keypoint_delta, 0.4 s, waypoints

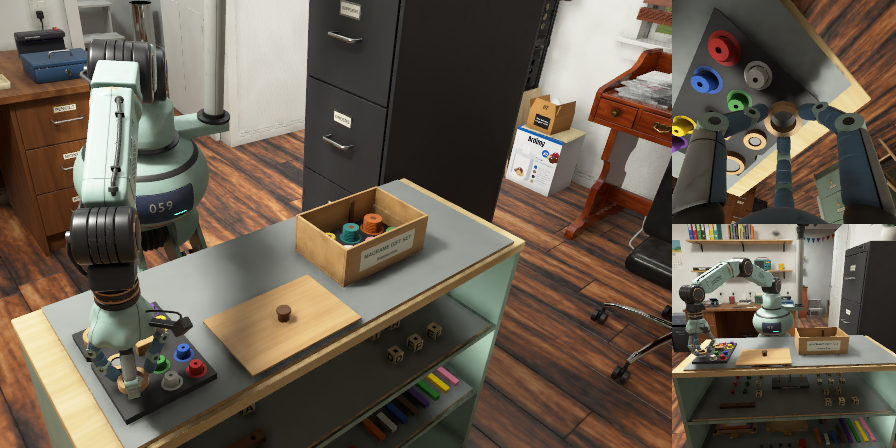R -269 650 598, 0 100 -1, -63 -1 -78, 39, tips 0 -29 146, 24 13 146, -24 13 146. Base. Camera 1506, 3 52 85, 100 -6 0

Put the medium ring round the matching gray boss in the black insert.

R498507499495500491514502514t500510496i489493496m511494496 B500500500
